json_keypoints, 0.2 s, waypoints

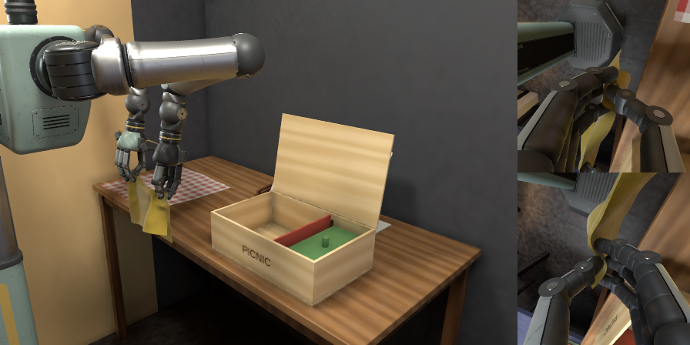R 321 -106 987, -23 0 -97, 89 41 -21, 0, tips 0 -9 145, 23 -1 145, 0 8 148, -23 -3 144. L 324 102 985, -23 0 -97, 97 3 -23, 0, tips 0 12 144, 23 7 144, 0 -6 148, -23 5 144. Base. Camera -276 -1124 1437, 66 68 -32, 72 -69 0
{"right": {"points": [347.9, -105.5, 1103.6, 311.9, -109.7, 988.8, 329.7, -101.6, 984.7], "thumb": [0.0, -9.1, 145.2], "index": [23.0, -1.0, 145.1], "middle": [0.0, 8.1, 148.3], "ring": [-23.0, -3.4, 144.4]}, "left": {"points": [351.7, 101.6, 1101.3, 333.5, 102.1, 982.3, 314.1, 101.5, 986.9], "thumb": [0.0, 11.6, 144.4], "index": [23.0, 6.6, 143.6], "middle": [0.0, -5.6, 148.5], "ring": [-23.0, 5.3, 144.1]}, "base": [0.0, 0.0, 0.000]}

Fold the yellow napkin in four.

{"right": {"points": [348.4, -105.6, 1103.1, 312.0, -110.0, 988.4, 330.6, -101.5, 984.1], "thumb": [0.0, 4.5, 138.9], "index": [23.0, -4.1, 143.7], "middle": [0.0, -3.7, 143.9], "ring": [-23.0, -5.9, 143.5]}, "left": {"points": [351.5, 101.2, 1100.8, 333.5, 101.8, 981.7, 313.8, 101.1, 986.4], "thumb": [0.0, 0.8, 139.6], "index": [23.0, 6.3, 143.5], "middle": [0.0, 6.5, 143.7], "ring": [-23.0, 6.3, 144.1]}, "base": [-0.1, 0.5, 0.000]}
